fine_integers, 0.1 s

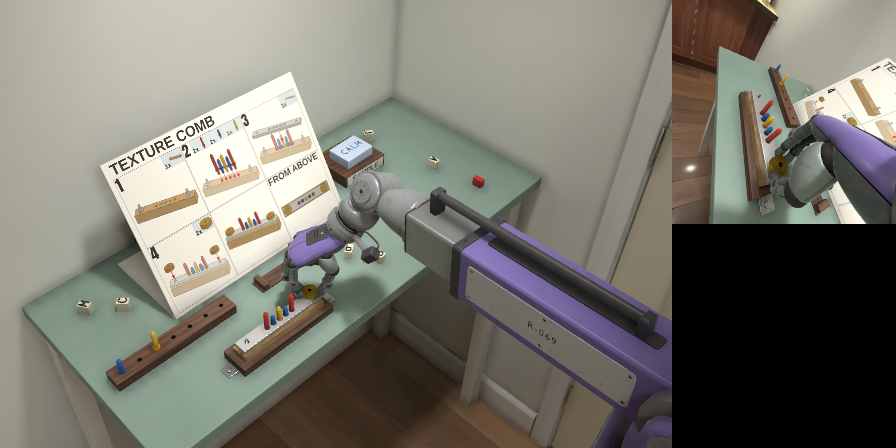R 671 -51 61, 0 0 -100, 78 63 0, 21, tips 15 29 122, 24 66 123, 7 64 123, -8 30 74, -17 31 65. Base. Camera 115 638 1030, 43 -59 -68, -81 -59 0
67135,-5104,6088,-13581,-28273,-10,2127,1469,2884,12153,2394,6577,12254,654,6444,12307,-826,3020,7420,-1706,3118,6549,0,0,0

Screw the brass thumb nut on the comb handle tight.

67061,-5025,6122,-20269,-24021,74,600,1537,3700,11887,2294,6177,12154,632,5999,12171,-832,2947,7108,-1606,3118,6149,-25,-9,0
